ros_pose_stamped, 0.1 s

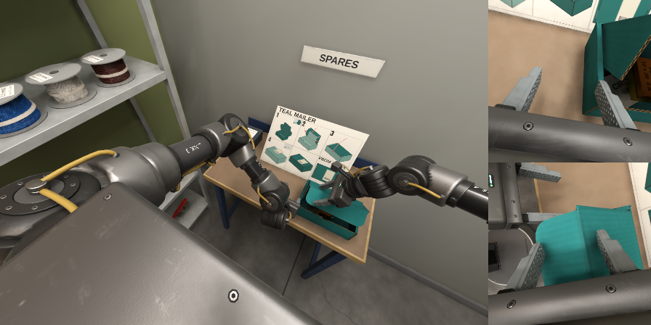R 551 -24 177, 4 50 -86, 100 2 6, 68. L 538 76 88, 82 -3 -58, -3 -100 1, 70. Base. Camera 113 41 770, 54 34 -77, 53 -85 0
right_pose: {position: {x: 0.5513, y: -0.0244, z: 0.1770}, orientation: {x: -0.668, y: -0.696, z: -0.202, w: 0.166}}
right_gripper: {position: 0.0681}
left_pose: {position: {x: 0.5381, y: 0.0761, z: 0.0885}, orientation: {x: 0.888, y: -0.009, z: 0.459, w: 0.010}}
left_gripper: {position: 0.0698}
base: {forward: 0.0000, left: 0.0000, turn_left: 0.000}

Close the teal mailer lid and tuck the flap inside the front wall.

right_pose: {position: {x: 0.5529, y: -0.0251, z: 0.1637}, orientation: {x: -0.655, y: -0.705, z: -0.243, w: 0.125}}
left_pose: {position: {x: 0.5385, y: 0.0759, z: 0.0834}, orientation: {x: 0.891, y: -0.013, z: 0.455, w: 0.004}}
left_gripper: {position: 0.0701}
